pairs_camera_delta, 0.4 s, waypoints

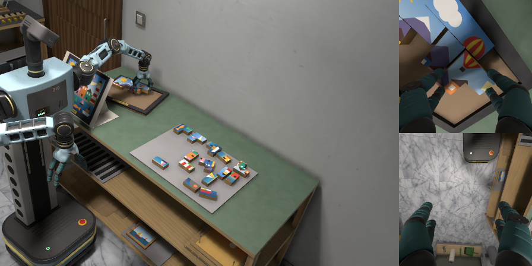R -491 145 1385, -15 79 60, 56 -43 71, 112, tips 19 -66 131, 19 66 131, -19 66 131, -19 -66 131. L -366 -288 2381, -14 79 60, 92 -11 37, 74, tips 19 45 131, 19 -46 132, -19 -46 132, -19 46 131. Base. Camera 1301, 15 -79 -59

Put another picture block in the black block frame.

R: position x=+0 y=+0 z=+0 rotation rx=+0.0 ry=+0.0 rz=+0.1 | L: position x=-4 y=+5 z=+6 rotation rx=+0.1 ry=+0.0 rz=+0.0 grip=-15 thumb thumb_x=+0 thumb_y=-8 thumb_z=+0 index index_x=+2 index_y=+13 index_z=+0 middle middle_x=+2 middle_y=+14 middle_z=+0 ring ring_x=+2 ring_y=-14 ring_z=+0 | base forward=+0 left=+0 turn_left=+0.0
